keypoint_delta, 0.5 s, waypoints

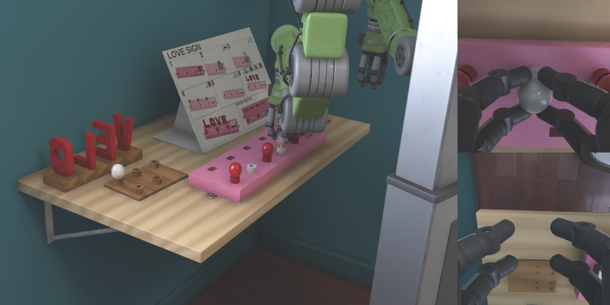R 437 558 1843, 0 100 0, -49 0 -87, 30, tips 18 -23 146, 18 23 147, -18 23 146, -18 -23 147. L 168 652 1630, 0 100 0, -54 0 -84, 4, tips 19 10 146, 18 -10 146, -18 -9 146, -18 10 146. Base. Camera 732, 2 40 92, 100 -4 0

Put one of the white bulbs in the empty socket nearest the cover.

R500500500498500497502500505i500500500m500501500r500500500 L500504498493500525506500478t499494498i500509497m500508497r500492497 B500500500
